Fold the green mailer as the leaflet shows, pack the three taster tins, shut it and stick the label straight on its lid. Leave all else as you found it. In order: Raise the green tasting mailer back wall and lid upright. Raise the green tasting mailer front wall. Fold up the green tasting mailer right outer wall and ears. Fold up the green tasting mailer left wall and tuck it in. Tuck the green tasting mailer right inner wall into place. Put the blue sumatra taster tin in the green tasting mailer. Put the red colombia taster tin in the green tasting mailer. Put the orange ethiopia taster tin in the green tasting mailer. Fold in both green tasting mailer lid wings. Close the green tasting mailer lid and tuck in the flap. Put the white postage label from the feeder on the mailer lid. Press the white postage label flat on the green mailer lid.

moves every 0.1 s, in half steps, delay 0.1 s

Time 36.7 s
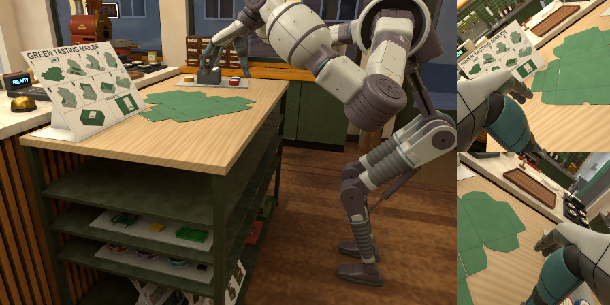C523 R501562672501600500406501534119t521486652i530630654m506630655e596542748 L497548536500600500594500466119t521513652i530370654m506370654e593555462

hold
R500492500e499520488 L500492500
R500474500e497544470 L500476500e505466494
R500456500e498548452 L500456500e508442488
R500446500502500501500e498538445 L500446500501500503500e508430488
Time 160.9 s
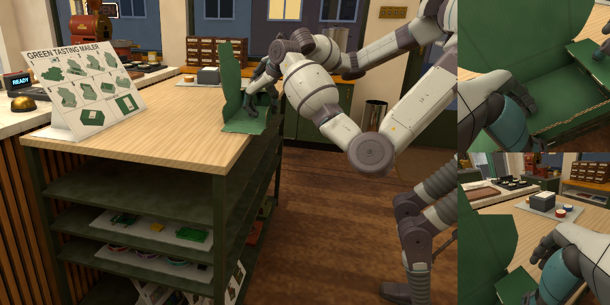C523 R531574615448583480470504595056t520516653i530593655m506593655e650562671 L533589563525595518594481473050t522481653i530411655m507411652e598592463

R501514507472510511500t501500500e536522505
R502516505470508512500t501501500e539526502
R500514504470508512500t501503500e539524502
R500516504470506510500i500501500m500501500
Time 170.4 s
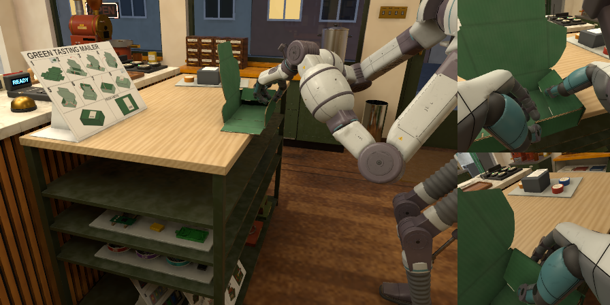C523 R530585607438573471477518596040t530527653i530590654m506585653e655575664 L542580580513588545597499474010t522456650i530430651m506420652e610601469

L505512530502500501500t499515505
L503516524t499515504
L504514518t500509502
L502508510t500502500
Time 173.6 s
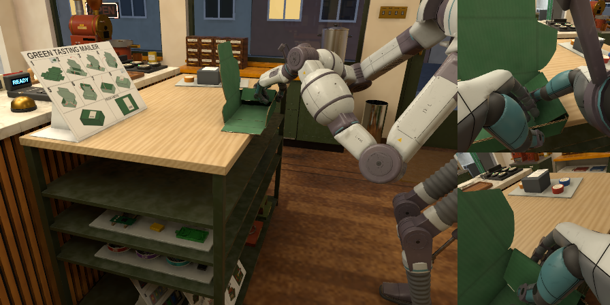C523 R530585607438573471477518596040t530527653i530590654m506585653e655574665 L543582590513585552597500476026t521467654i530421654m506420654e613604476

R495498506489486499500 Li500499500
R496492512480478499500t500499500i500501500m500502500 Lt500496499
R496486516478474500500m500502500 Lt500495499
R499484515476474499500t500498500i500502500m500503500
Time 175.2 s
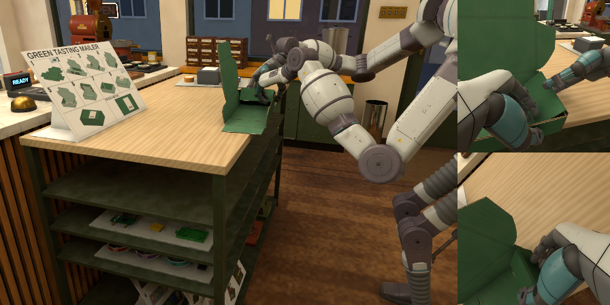C523 R530580613476548416446565553051t528522654i530596655m506592653e665565677 L543583590513585552597500476023t521463654i530419655m506420654e613604476

R498502508491474500500t494503499i500499500 Lt499499499i500501499
R499502506499472506500t495506499i500496500m500500501
R499502506504470511500t499509498i500494499m500497499
R499502506504470511500t499499500i500497500m500499500 Li500501500
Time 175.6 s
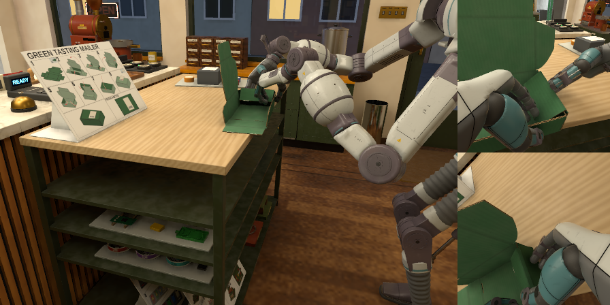C523 R530579614492542410439569538048t522525653i530595655m506593654e662564676 L543583590513585552597500476023t521464653i530420654m506420654e613604476

R501504507502470510500m500501500
R502504505503472513500t499496501i500499501m500500501 Lt500499500
R503506504507480521500t500502500i500498500
R506508501507486530500t500507499i500496499m500498499e527510505
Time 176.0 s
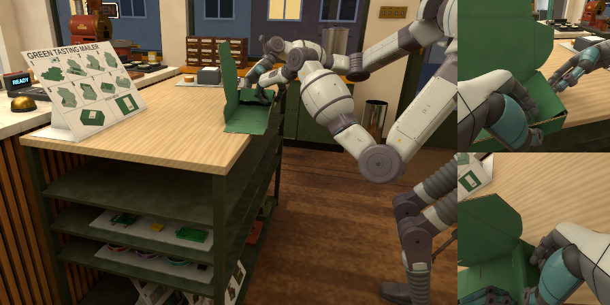C523 R531580615508544411427563525047t521525653i530592655m506592654e658564675 L543583590513585552597500476023t521464653i530420654m506420654e613604476

R509508500507488535500t500500501i500499500m500499500 Li501500500
R509508500507492535500t500499500
R507510499507502535500i501500500
R506510496506512532500i501499500m500499500
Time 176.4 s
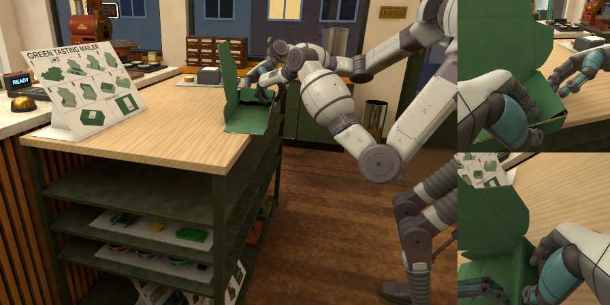C523 R532581616505551414412543521043t521527653i529590655m506591654e664566676 L543583590513585552597500476023t521464653i530421654m506420654e613604476

R508510493504516531500
R507506495504514527500i500499500
R505506494503508517500 Li499499501
Rt501499501
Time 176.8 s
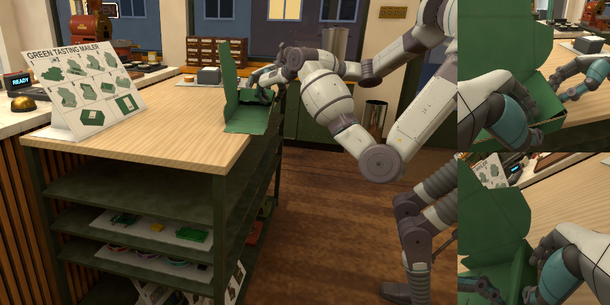C523 R533583615486554417407523530042t521527653i530589655m506590655e675571676 L543583590513585552597500476023t521464653i530421654m506420654e613604476

hold
Lt501499500
Rt501498501
Rt501497501i500501500
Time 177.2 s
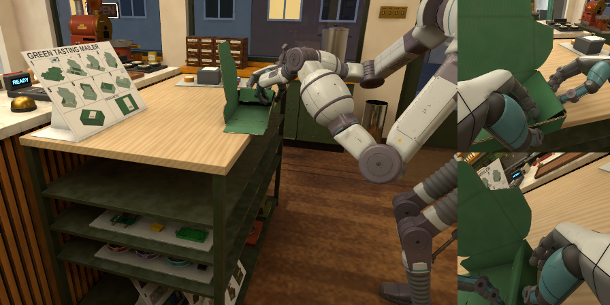C523 R533583615484553417407519531041t521528653i530589655m506590655e677572676 L543583590513585552597500476023t521464653i529421655m506420654e613604476

R498502499502508505500t501494501i500503500m500502500
R499500502503514513500t501496500i499500500m500499500 Li500498500
R499498502504516513500t502494500i500503500m500503500 Li501498500
R497500501503512508500t502497500i500499500m501500500
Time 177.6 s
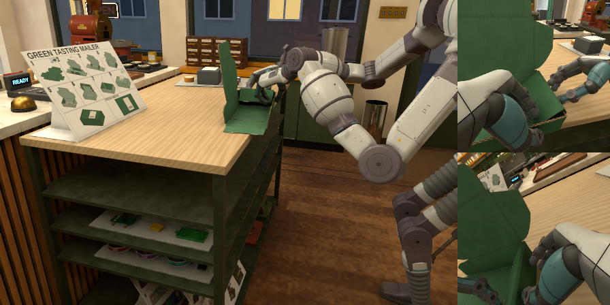C523 R532583616478554418408515535045t521525654i530591655m506591655e679573676 L543583590513585552597500476023t521464653i529421655m506420654e613604476

R495502502500508504500t502494500i500503500m500504500
R493502501t502496500i500501500m500501500 Lt501498500i500499500
R493502501499502502500t502494500i500504500m500504500
R491500500499500502500t501496500i500501500m500501500
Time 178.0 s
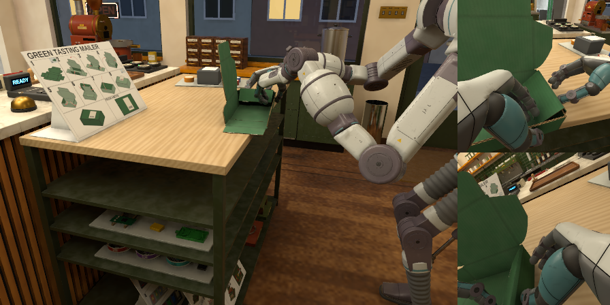C523 R532583617471553420409511540051t521521653i530592655m506593655e681575675 L543583590513585552597500476024t521464653i530420655m506420654e613604476

R492500498499498502500t501494500i500504500m500504500
R492500498499498502500t501497500i500501500m500501500
R491502500499498502500t502494500i500505500m500504500 Lt501499499
R491502500499498502500t502496500i500501500m500501500
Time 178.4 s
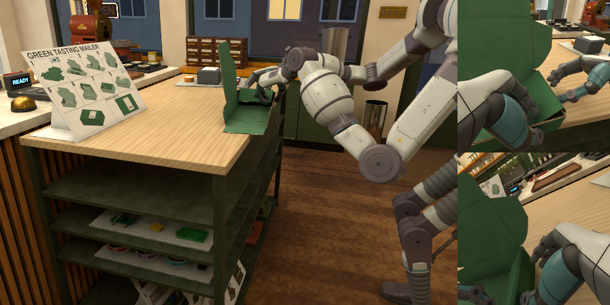C523 R530583617472553420408509539058t521517653i530596655m506596655e680575675 L543583590513585552597500476024t521464653i530419655m506420654e613604476

R491502500500498500500t502494500i500505500m500504500 Li500501500
R493502501500498500500t502497500i500502500m500502500
R493500501499498502500t502495500i500505500m500505500 Lt501499500
R493500501499498502500t502498500i500502500m500502500
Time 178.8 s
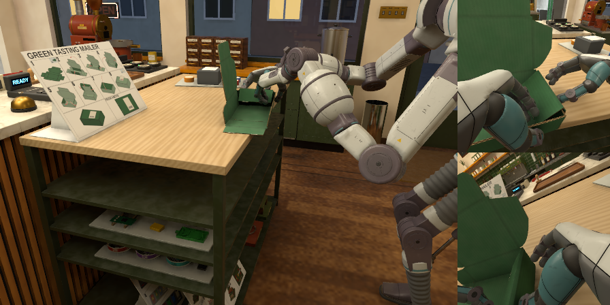C523 R529583617473553419407509537067t521512653i530600655m506599655e679575674 L543583590513585552597500476024t522464653i530419655m506420654e613604476

R493500501499498502500t502495500i500504500m500505500 Li500501500
R493500501500498500500t502498500i500502500m500502500
R493502501500498500500t502495500i500505500m500505500
R491500500t502498500i500502500m500501500
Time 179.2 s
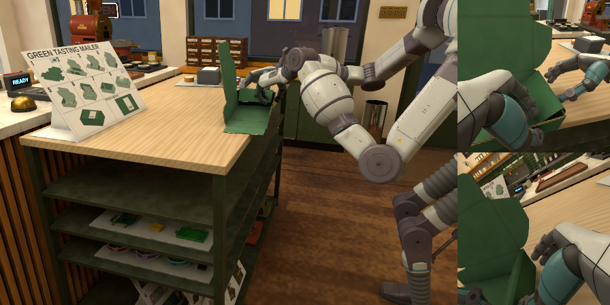C523 R527583617474552419407508535075t521508653i530603655m506604655e677575674 L543583590513585552597500476024t522464653i530419655m506420654e613604476

R493502501499498502500t502495500i500504500m500504500 Lt500499500i500502500
R493502501t501498500i500502500m500502500
R485504499497492501500t501495500i500505500m500505500
R476504495493480501500t501493500i500507500m500507500
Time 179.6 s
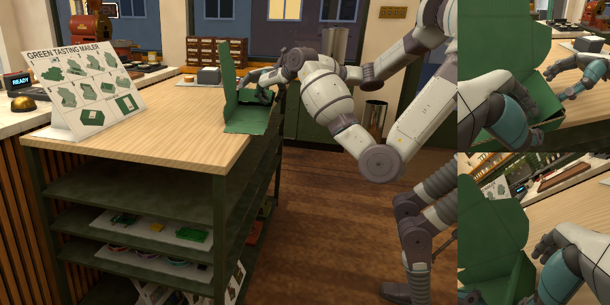C523 R526583618475551418406507533083t522504653i530607655m506607655e676575673 L543583590513585552597500476024t522464653i530420655m506420654e613604476

R475504487493470501500t501490500i500510500m500510500
R482500482496464503500t501495500i500503500m500502500
R490496479500464504500t500498500i500502500m500502500
R496496482500470504500t499500500i500502500m500503500 Li500499500
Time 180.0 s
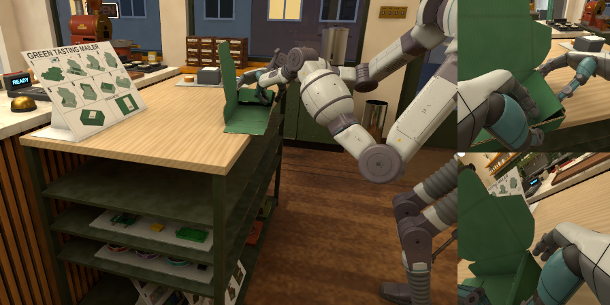C523 R522583615490548413401507515101t523495653i530616655m506616655e666575669 L543583590513585552597500476023t522464653i530422655m506420654e613604476

R500496487500478504500t499498500i500506500m500508500 Lt499498500
R503498490500486504500t499500501i500501501m500503500 L496500500i500498500
R505498494500490504500t499499500i500502500m500504499 L495500502i500498500
R506500496501494503500t499501500i500499500m500501499 L495502502i500498500
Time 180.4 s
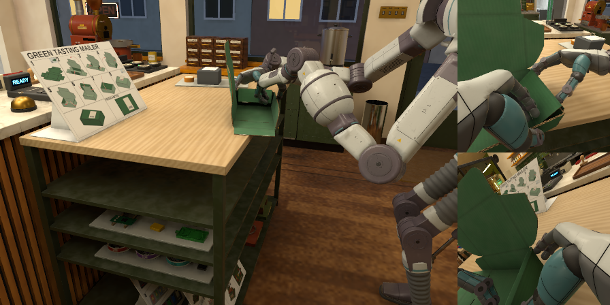C523 R523582612503548412400503498108t522494653i529624654m506620655e659575666 L543583590513585552597500476024t522465654i530422654m506420654e613604476

R504498497501496503500i501498501m500501500 L495502502t499497500
R504500497t500501500i501495501 L493502501i500497501
Ri501494501 Lt499496499i501496501
R503502499500498500500i501492502
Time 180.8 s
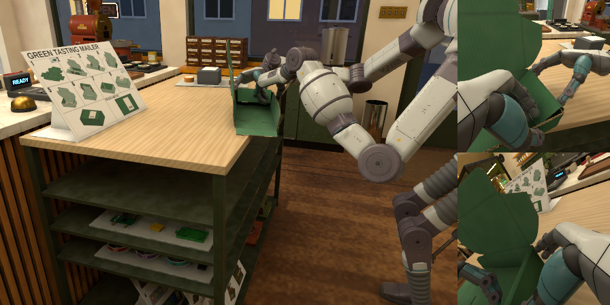C523 R523582612505548413400501495109t521495653i529627654m506621654e659575666 L542583590513585552597500476024t522466654i530422654m506420654e613604476

Ri501491502 Lt499496499i500496501
Ri501490502 Li500496501
Ri500489502 Li500495501
Ri500489502 Lt499496499
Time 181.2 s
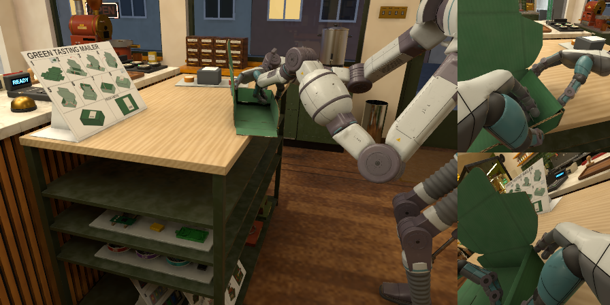C523 R524582612505548413400501495108t521495653i530625654m506621655e659575666 L541583590513585552597500476023t521465654i530421654m506420654e613604476

hold
R501502498i500489502 Li500496501
R491504500500504500500
R480504504501510498500i500489502 Lt500497499
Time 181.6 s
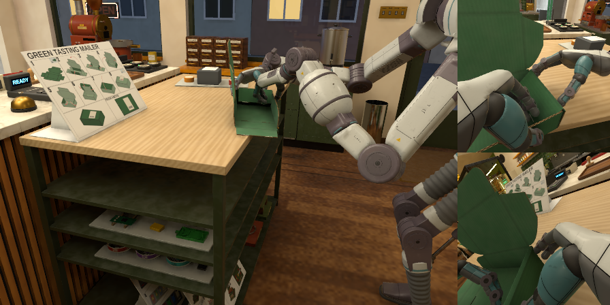C523 R523582612505548413400501495106t521495653i530623654m506621655e659575666 L541583590513585552597500476023t521464653i530420654m506420654e613604476

R469504500499510497500
R463502497499504497500e468490493 Li500497501
R468504488499490497500i501500500 Li500499501
R478502486501480498500i500503500 Li500501500
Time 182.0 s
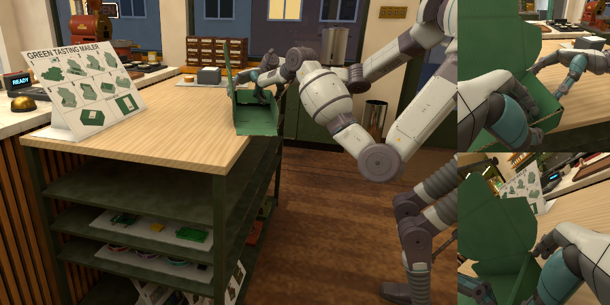C523 R518583612501548412400503500101t521495653i530612656m506621655e656575664 L541583590513585552597500476024t521462653i530416655m506420654e613604476

R488502480501472498500i500505499 Lt500499499i500502500
R495500479503472499500i500506499 Lt500500499i500503500
R497498483502480501500i500505499 Lt499500500i500502500
R499500493500490500500 Lt499500500i500502500
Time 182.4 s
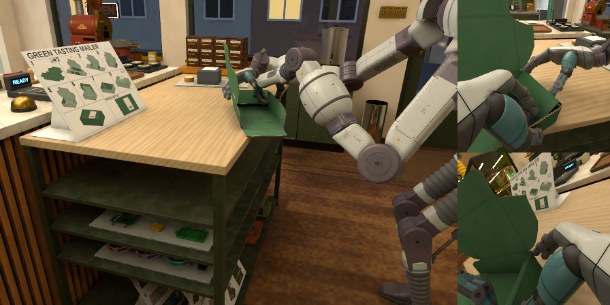C523 R516583609516548414401504484104t521495653i530618655m506621655e645572660 L541583590513585552597500476023t522463652i530418655m506420654e613604476

Ri500502500 Li500501499
Lt499499500
hold
hold
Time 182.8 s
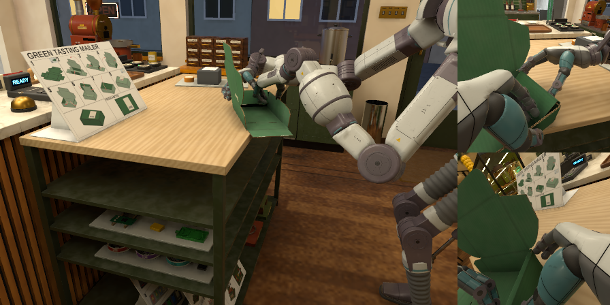C523 R516583608520548414402504479106t521495653i530622655m506621655e642571659 L541583590513585552597500476023t522464653i530421655m506420654e613604476

Ri500499500 Lt499499500
R502498501
hold
hold
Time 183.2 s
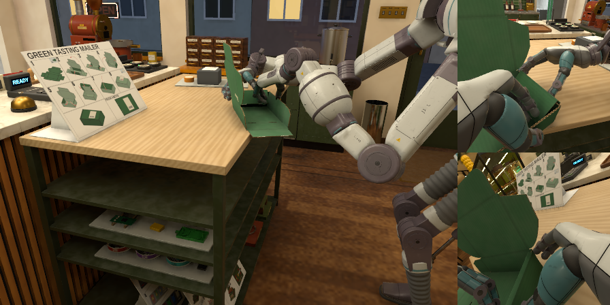C523 R516583608520548414402504479106t521495653i530622655m506621655e643571659 L541583590513585552597500476023t521464653i530421654m506420654e613604476

hold
R497500501t500498500i500500499m500501500
R495500502i500501500m500502500
R493500501t500496500i500504500m500505500
R494502499t500499500i500501500m500501500 Li501499501
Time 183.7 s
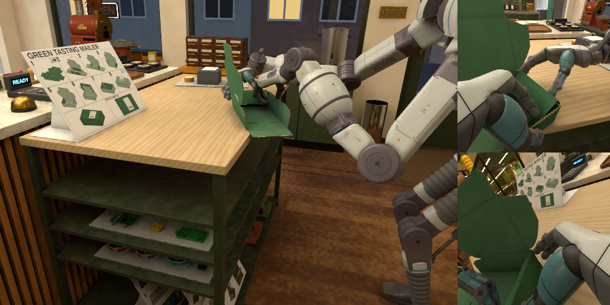C523 R515582608520548414402504479108t521493653i530622654m506622655e642571659 L541583590513585552597500476023t521464653i530421654m506420654e613604476

R494500499t500497500i500503500m500503500
R494500499i500502500
R494500499t500495499i500504500m500506500 Li500499500
Rt500496499i500503499 Lt500499500
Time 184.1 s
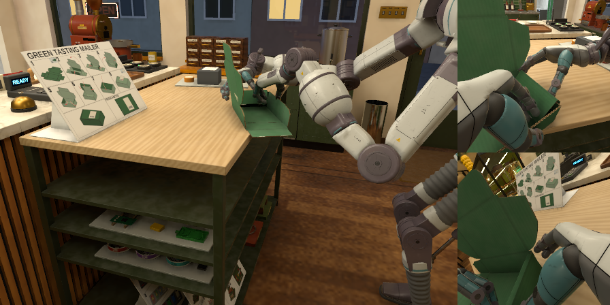C523 R514583608520548414402504479115t521490653i530626654m506625655e641570658 L541583590513585552597500476024t521464653i531420655m506420654e613604476

R496500498
R498500499 Li499500500
hold
hold
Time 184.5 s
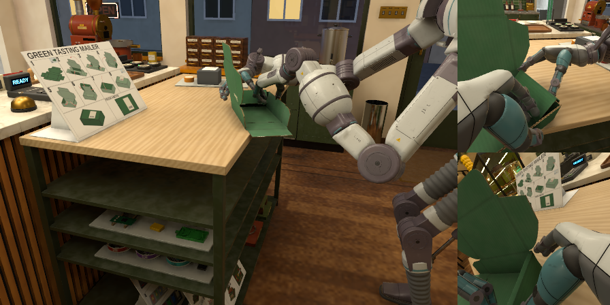C523 R514583607520548414402504479119t521486652i530625655m506630655e640570658 L541583590513585552597500476023t521464653i530419655m506420654e613604476

hold
R489502504500498500500
R479502505500496500500
R475502501501494498500 Li500500499
R479506496501492498500 Lt500501500
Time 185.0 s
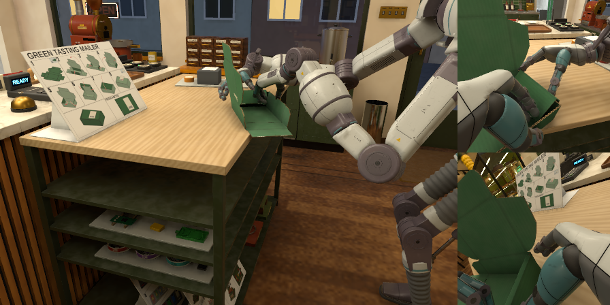C523 R512583608521548415402503478119t521486652i530625655m506630655e638569657 L541583590513585552597500476023t521463653i530420655m506420654e613604476

R488504487501484498500
R495504479501474498500
R498500477502472501500
R500500478502474501500 Li500500501
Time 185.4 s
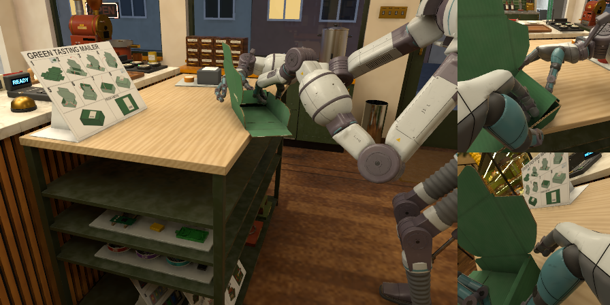C523 R509584606531548418406505467119t521486652i530625655m506630655e629565652 L541583590513585551597500476024t521464653i530420654m506420654e613604476

R502500487500484500500
hold
Li501499500
Li501499500
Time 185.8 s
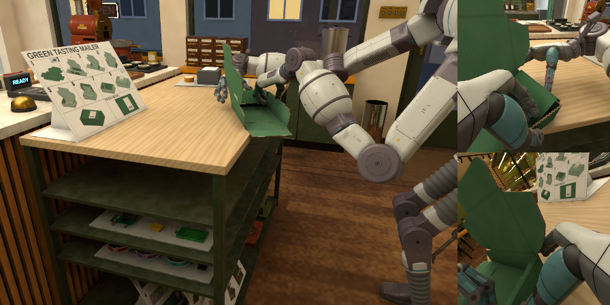C523 R510584604540548422410504456119t521486652i530625655m506630655e622562648 L541583590513585552597500476024t521464653i529420655m506420654e613604476

R500500500
hold
R502500501t500501500i500503499
R504500502500504500500t500505501i500501500m500499500
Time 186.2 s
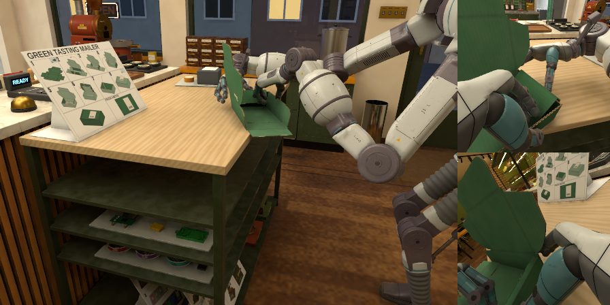C523 R510583604540548422410504456119t521486652i530625655m506630655e623562648 L541583590513585552597499476024t521464653i530420655m506420654e613604476

R505500503t500501500i500502499
R505500503t500503501i500501500m500495500 Li499500500
R505500503t500504501i500498500 L497500501
R505500503i500497500m500495500 L495500502
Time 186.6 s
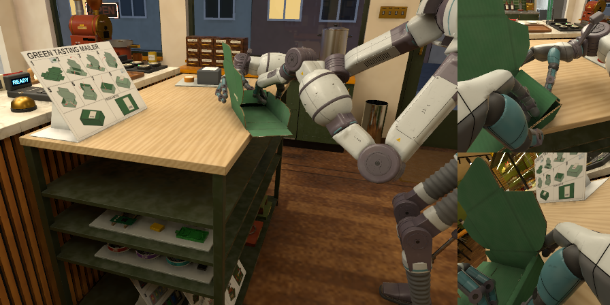C523 R511583604539548421409504458117t521489653i530626655m506627655e624563649 L541583590513585552597500476024t521464653i530420654m506420654e613604476

R505502503t500505500i500496500m500495500 L493500501
R504500502t500502500i500501500m500499500 L493500501i500499501
R504500500t500509502i500496501m500498500 L491500500e494494495
R504500500t500519503i500489503m500495501 L491500500t500499500e492494494
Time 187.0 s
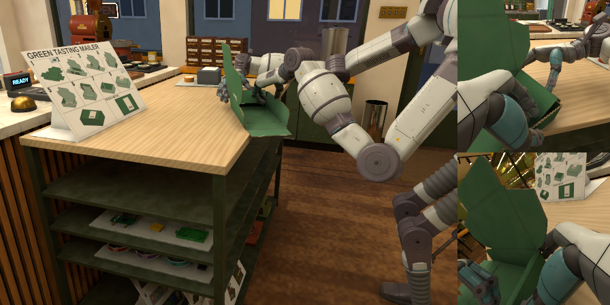C523 R512583604539548421409504458108t522495653i530624655m506623655e625563650 L540583590513585552597499476024t521465653i529420655m506420654e612604477

R504500500t501524503i500484503m500493501
Rm500494500 L497502501
Rt502515500i499489501m500496500 Lt501498500i500499500
Rt502510499i499490500
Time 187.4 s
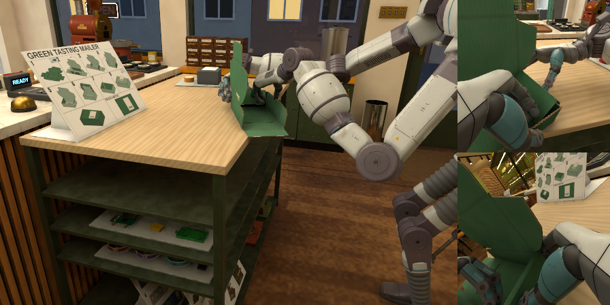C523 R512583605539548421409504458082t520513656i530615657m506616655e626564650 L539583590513585552597499476025t521465653i529421655m506420654e611603476

Rt502507499i500492500m500498500
Rt502503499i500494499 Lt501496499i501498500
Rt502498499i500496499 Lt500497500i501501500m500502500
Rt502495499i500498499 L497500501t500495499i500503500m500501500
